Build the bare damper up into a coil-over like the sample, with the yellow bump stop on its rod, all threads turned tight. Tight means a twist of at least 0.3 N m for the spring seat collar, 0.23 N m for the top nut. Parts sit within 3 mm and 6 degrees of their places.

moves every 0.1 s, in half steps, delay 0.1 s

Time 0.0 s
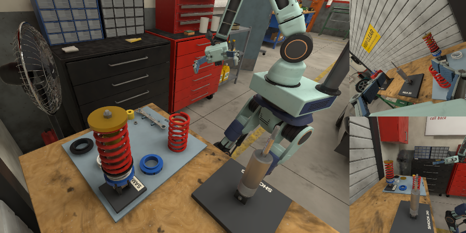C536 R540565411477508403410536524138e576475462

hold
B500499502
B500496506
B501491511
B501487517
B502483523
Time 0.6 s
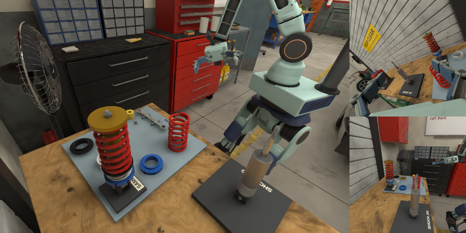C536 R539565411479508403410536522138e575475463

B502479528
B503476533
B503473538
B503470541
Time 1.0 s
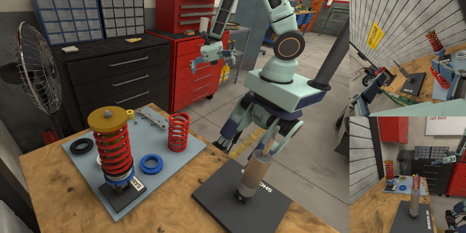C536 R537565411489508401408536514138e566475467

B504467544
B504465547
B504464549
B504463550
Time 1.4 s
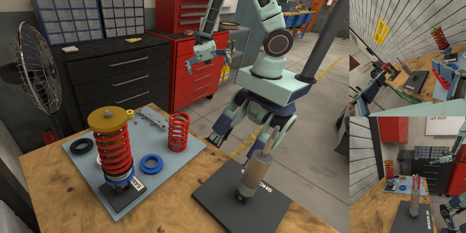C536 R534565411500508400407536502138e558475470

B505462551
B505462552
B505464550
B505464550
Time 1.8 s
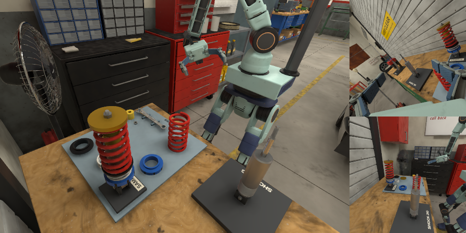C536 R530565411518508402408536486138e541475472

B504465548
B504467545
B503469542
B503472538
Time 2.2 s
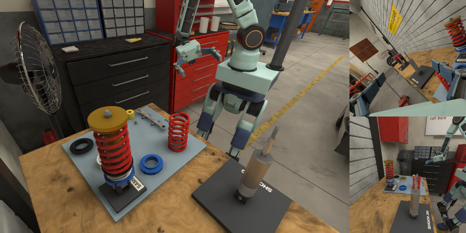C536 R527565409532508405411536473138e529475472

B503475534
B503479529
B502482525
B501486519
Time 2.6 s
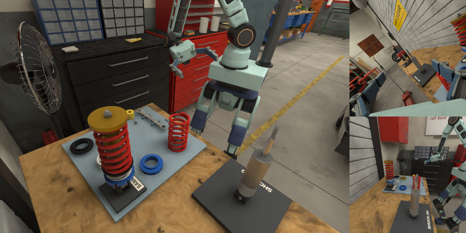C536 R524565408541508409414536464138e522475471

B500490513
B500494508
hold
hold
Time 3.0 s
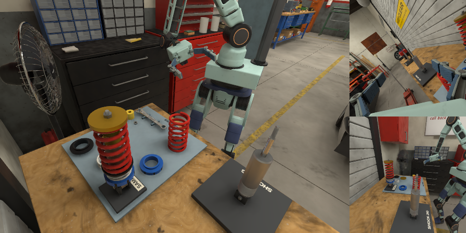C536 R524565408544508411415536461138e519475471

hold
R500500500501486509470
R501502497501470519500
R499504491497454528500
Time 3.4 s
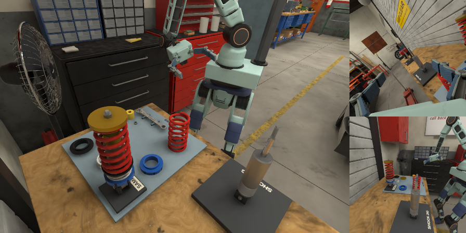C536 R524565408547509412416534458138e520475470

R498508487495444532500
R496510483493438536500
R495512482490436536500
R492512481489436534500
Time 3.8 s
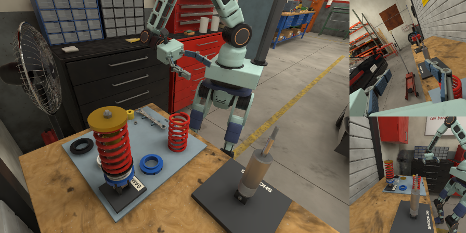C536 R523567406575521437434514426108e518478463

R490512478488436532500
R489514473487436531500
R489516473486434529500
R487516473484434526500
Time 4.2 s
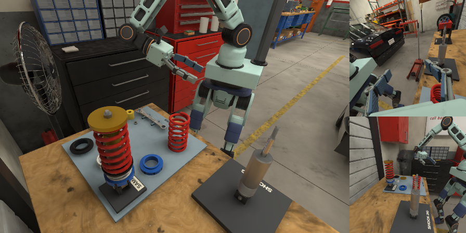C536 R520570400590540482483493402108e514486448

R485518471482432524500
R484518470484432523500
R482518466483432521500
R481520465483430518500
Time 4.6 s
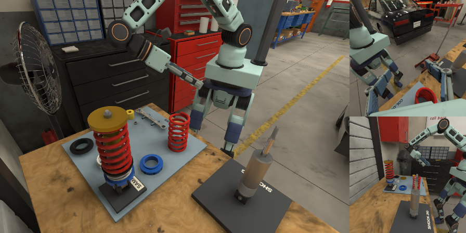C536 R516574394580556521536482409108e515495434

R481520465485430517500
R480520463487430516500
R480520463487430513500
R478522460487428513500
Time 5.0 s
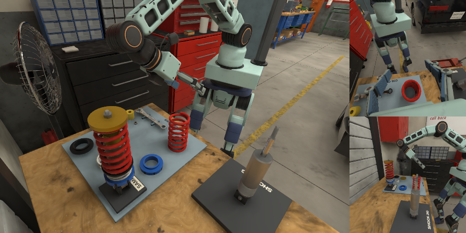C536 R512578386553568551580481443108e521503419

R476522458490426514500
R476522458492426513500
R475524456493428512500
R473526453495426511500
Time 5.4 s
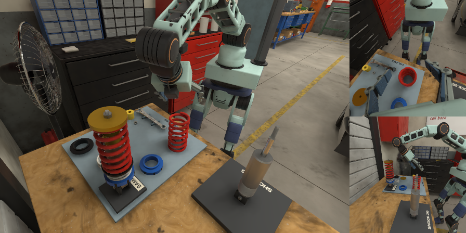C536 R506583376513575564599486495108e531507409

R473526453496426512500
R474524450499426513500
R471522450500426514500
R469526446503426515500
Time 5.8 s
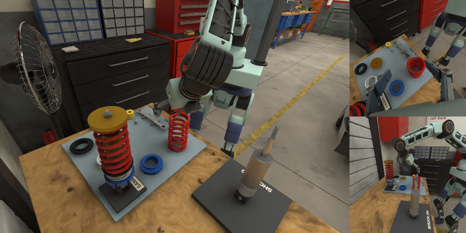C536 R501587367477576561590494543108e539507405

R469526444503426515500
R470526445506432515500
R473522453506438515500e518484502
R481518465503454512500
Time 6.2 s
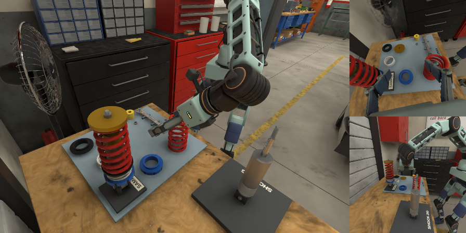C536 R494593353437568538551499586108e547503404

R487512477501470509500
R493506490501486504500
hold
R498500501
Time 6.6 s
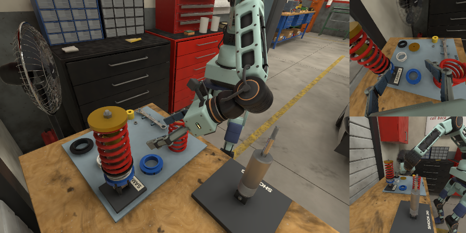C536 R492595348427564526533500594108e549502404

R498500501500500500500
hold
hold
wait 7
R497520502
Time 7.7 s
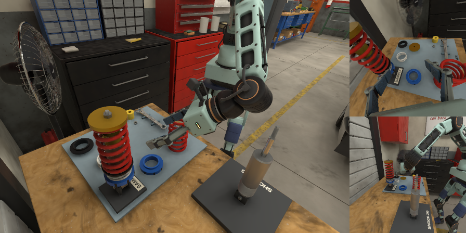C536 R492595348427564526533500594108e549501404

R491542504
R486560507
R485568506
R486574507
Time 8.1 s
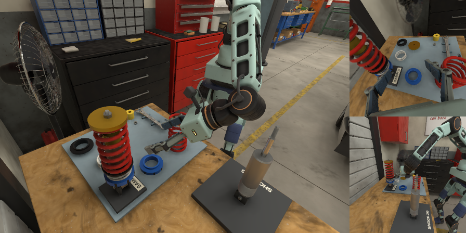C536 R489605350427564526533500594108e547508401

R483578507
R483576507
R484576508
R489568505
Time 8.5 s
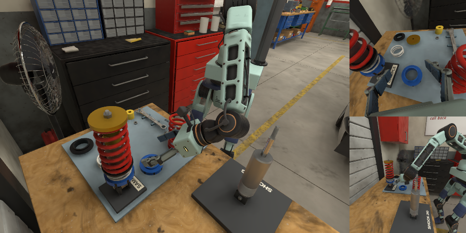C536 R486622351428564526533500594108e545518397

R492560503e487542492
R497548499
R498534501
R500516500
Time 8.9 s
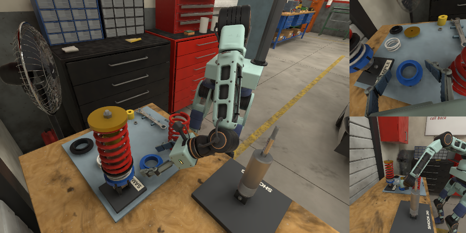C536 R485634352428564526533500594108e544527395

hold
hold
hold
R500500500500500500460
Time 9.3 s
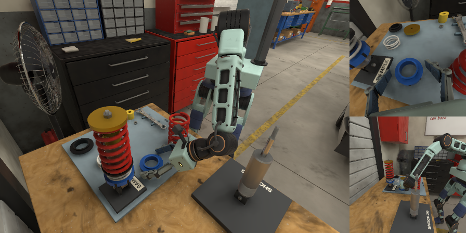C536 R485635352428564526533500594108e544527395

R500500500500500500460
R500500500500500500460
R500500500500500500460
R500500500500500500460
